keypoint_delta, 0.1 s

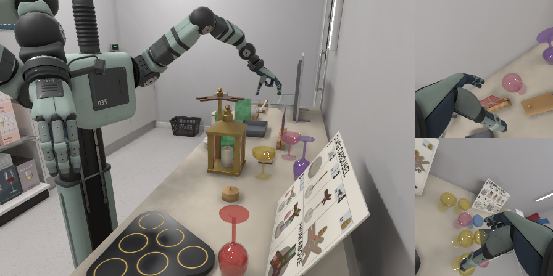R -215 164 395, -1 100 0, 46 0 -89, 81, tips 13 -10 103, 18 89 104, 3 90 105, -11 90 102. L 263 221 1204, 0 100 0, -100 0 -5, 81, tips 12 9 103, 20 -89 104, 6 -88 105, -8 -34 55. Base. Camera 513, 0 33 94, 100 1 0

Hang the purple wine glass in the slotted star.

R500500500 L524506451502500503503499495t500500500i500500500m500500500r500500499 B500500500
